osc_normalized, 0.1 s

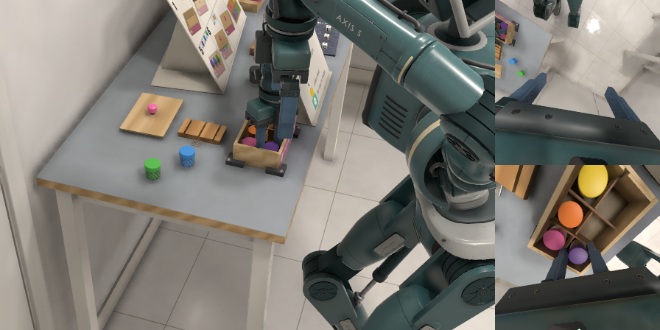R 315 -186 49, 1 0 -100, -86 -51 -1, 38. L 352 223 440, 0 0 -100, 0 100 0, 110. Base. Camera 470 1058 1024, -7 -77 -64, -100 4 5

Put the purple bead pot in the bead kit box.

[0.000, 0.000, 0.033, 0.000, 0.000, 0.000, 0.12, 0.000, 0.000, 0.000, 0.000, 0.000, 0.000, -1.00, 0.000, 0.000, 0.000]
